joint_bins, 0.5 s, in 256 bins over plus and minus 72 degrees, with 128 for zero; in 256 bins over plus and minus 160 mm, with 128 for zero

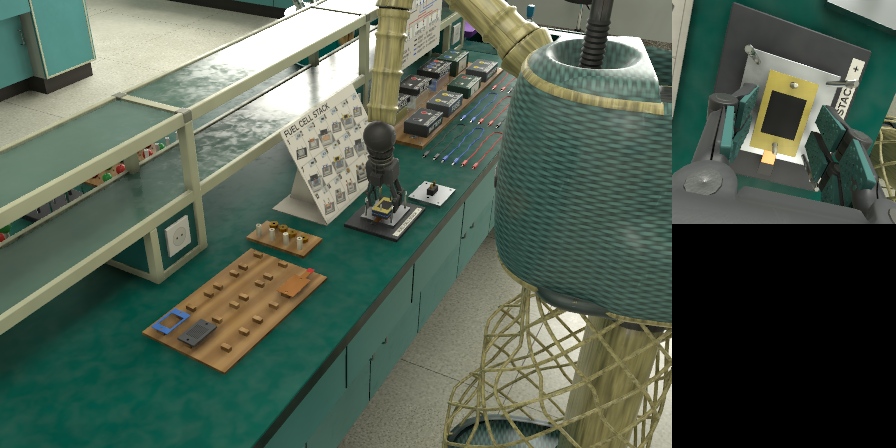R joints 129 25 4 131 83 32 7, 493 -347 895, -6 -22 -97, -96 28 0, 60. Torso joints 760. Base. Camera 233 1411 1934, 19 -82 -53, -97 -22 0

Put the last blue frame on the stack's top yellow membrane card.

141 128 131 130 149 132 110 137 128 128 128 128
